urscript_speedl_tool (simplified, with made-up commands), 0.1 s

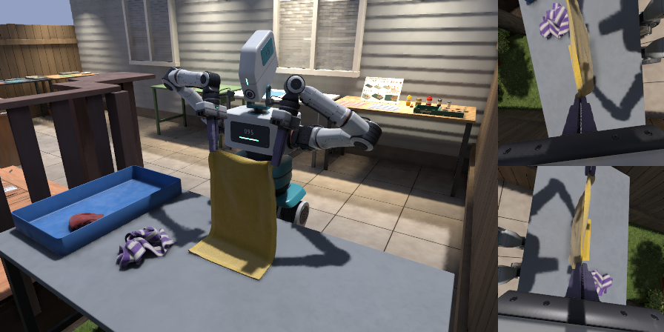R -134 393 1177, 5 91 -41, -56 -32 -76, 3. L 87 394 1031, -23 93 -29, 51 37 78, 4. Base. Camera 739, 0 37 93, 100 1 0

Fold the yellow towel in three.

right: speedl(in_tool([-0.030, -0.208, 0.107, 0.48, -0.35, 0.04]), a=5)
right: rq_move(255)
left: speedl(in_tool([0.001, 0.211, 0.109, -0.67, -0.17, -0.01]), a=5)
left: rq_move(255)
set_base([0.000, 0.000, 0.00])
